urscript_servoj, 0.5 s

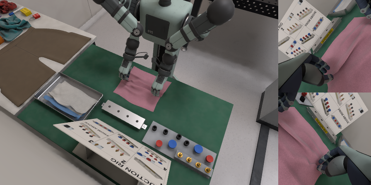R joints 131 4 61 128 64 14 29, 414 -30 35, -1 -1 -100, 100 1 -1, 3, tips 13 32 104, 18 47 106, 3 47 106, -10 48 102. L joints 146 19 33 141 41 22 13, 416 157 36, 1 0 -100, -100 -2 -1, 12, tips 12 -27 105, 18 -51 105, 3 -52 105, -10 -52 102. Torso joints 619. Base. Camera 871 327 802, -45 -27 -85, -51 86 -1
servoj([2.2853, 0.0773, 1.0674, 2.2393, 1.1219, 0.2371, 0.5030]) # right
rq_move(246) # right
set_thumb([0.013, 0.032, 0.104]) # right
set_index([0.018, 0.047, 0.106]) # right
set_middle([0.003, 0.047, 0.106]) # right
set_ring([-0.010, 0.048, 0.102]) # right
servoj([2.5545, 0.3280, 0.5761, 2.4627, 0.7235, 0.3894, 0.2326]) # left
rq_move(216) # left
set_thumb([0.012, -0.027, 0.105]) # left
set_index([0.018, -0.051, 0.105]) # left
set_middle([0.003, -0.052, 0.105]) # left
set_ring([-0.010, -0.052, 0.102]) # left
set_torso([0.619])
set_base([0.000, 0.000, 0.0000])

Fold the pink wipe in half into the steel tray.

servoj([2.2802, 0.0704, 1.0646, 2.2416, 1.1225, 0.2435, 0.5113]) # right
rq_move(183) # right
set_thumb([0.013, 0.020, 0.104]) # right
set_index([0.018, 0.059, 0.106]) # right
set_middle([0.003, 0.058, 0.106]) # right
set_ring([-0.010, 0.058, 0.102]) # right
servoj([2.5452, 0.3206, 0.5755, 2.4678, 0.7243, 0.4029, 0.2429]) # left
rq_move(152) # left
set_thumb([0.013, -0.015, 0.104]) # left
set_index([0.018, -0.064, 0.105]) # left
set_middle([0.003, -0.064, 0.105]) # left
set_ring([-0.010, -0.064, 0.102]) # left
set_base([0.000, 0.000, -0.0002])
